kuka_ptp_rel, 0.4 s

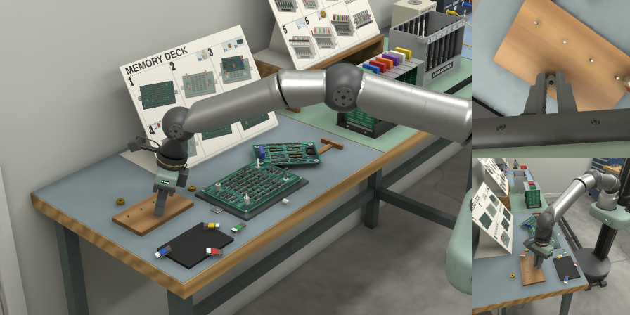R joints -16 67 -1 45 2 53 -6, 781 213 31, 24 9 -97, 35 -94 0, 11. Torso joints 506. Base. Camera -7 1537 1004, 36 -80 -48, -92 -40 -2

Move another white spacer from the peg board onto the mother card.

PTP_REL {A1 1.45, A2 -8.39, A3 -0.36, A4 14.84, A5 0.35, A6 -6.47, A7 0.22}
GRIP(0.4)
